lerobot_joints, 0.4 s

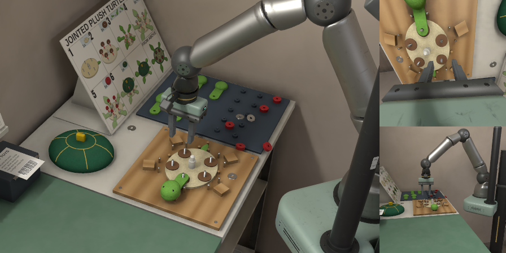R joints -42 26 9 106 -5 48 -78, 361 372 83, 0 0 -100, 75 66 0, 42. Torso joints 453. Base. Camera -821 904 1104, 72 -34 -61, -38 -92 6
{"j1.pos": -41.7, "j2.pos": 25.7, "j3.pos": 9.3, "j4.pos": 106.3, "j5.pos": -5.1, "j6.pos": 48.3, "j7.pos": -78.1, "grip.pos": 38, "t1.pos": 453.0, "forward.pos": 0.0, "left.pos": 0.0, "turn_left.pos": 0.0}

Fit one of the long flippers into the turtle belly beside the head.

{"j1.pos": -34.4, "j2.pos": 31.5, "j3.pos": 7.3, "j4.pos": 97.9, "j5.pos": -5.3, "j6.pos": 50.8, "j7.pos": -88.7, "grip.pos": 38, "t1.pos": 452.8, "forward.pos": -0.1, "left.pos": 0.2, "turn_left.pos": 0.0}
